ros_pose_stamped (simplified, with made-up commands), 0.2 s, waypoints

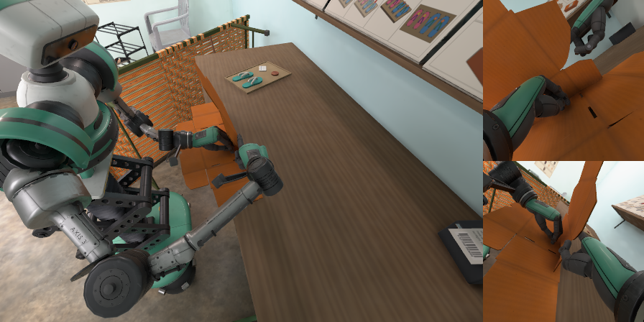R 523 -169 850, 2 33 -94, 5 94 33, 0, tips 37 83 84, 20 145 95, 6 40 64, -10 38 58, -22 38 54. L 493 -51 815, 68 -9 -73, -72 8 -69, 0, tips 14 -60 118, 22 -52 124, 4 -47 121, -13 -47 121, -27 -49 109. Base. Camera 428 -594 1369, 13 65 -75, 97 -24 -4
right_pose: {position: {x: 0.5231, y: -0.1695, z: 0.8500}, orientation: {x: 0.028, y: 0.986, z: 0.166, w: 0.005}}
right_gripper: {position: 0.0000}
right_thumb: {thumb_x: 0.0375, thumb_y: 0.0830, thumb_z: 0.0839}
right_index: {index_x: 0.0198, index_y: 0.1448, index_z: 0.0947}
right_middle: {middle_x: 0.0056, middle_y: 0.0402, middle_z: 0.0642}
right_ring: {ring_x: -0.0095, ring_y: 0.0382, ring_z: 0.0583}
right_little: {little_x: -0.0221, little_y: 0.0379, little_z: 0.0543}
left_pose: {position: {x: 0.4925, y: -0.0508, z: 0.8147}, orientation: {x: -0.618, y: 0.694, z: -0.278, w: 0.243}}
left_gripper: {position: 0.0000}
left_thumb: {thumb_x: 0.0145, thumb_y: -0.0602, thumb_z: 0.1178}
left_index: {index_x: 0.0223, index_y: -0.0517, index_z: 0.1241}
left_middle: {middle_x: 0.0042, middle_y: -0.0472, middle_z: 0.1215}
left_ring: {ring_x: -0.0127, ring_y: -0.0468, ring_z: 0.1214}
left_little: {little_x: -0.0273, little_y: -0.0491, little_z: 0.1090}
base: {forward: 0.0000, left: 0.0000, turn_left: 0.000}

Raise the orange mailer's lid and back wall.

right_pose: {position: {x: 0.5561, y: -0.1612, z: 0.8386}, orientation: {x: 0.023, y: 0.973, z: 0.230, w: 0.008}}
right_gripper: {position: 0.0005}
right_thumb: {thumb_x: 0.0382, thumb_y: 0.0830, thumb_z: 0.0848}
right_index: {index_x: 0.0351, index_y: 0.1354, index_z: 0.1048}
right_middle: {middle_x: 0.0056, middle_y: 0.0402, middle_z: 0.0643}
right_ring: {ring_x: -0.0096, ring_y: 0.0382, ring_z: 0.0583}
right_little: {little_x: -0.0221, little_y: 0.0380, little_z: 0.0543}
left_pose: {position: {x: 0.4945, y: -0.0505, z: 0.7979}, orientation: {x: -0.622, y: 0.697, z: -0.269, w: 0.234}}
left_gripper: {position: 0.0002}
left_thumb: {thumb_x: 0.0157, thumb_y: -0.0509, thumb_z: 0.1226}
left_index: {index_x: 0.0212, index_y: -0.0510, index_z: 0.1239}
left_middle: {middle_x: 0.0044, middle_y: -0.0480, middle_z: 0.1240}
left_ring: {ring_x: -0.0127, ring_y: -0.0467, ring_z: 0.1214}
base: {forward: -0.0002, left: -0.0001, turn_left: 0.000}
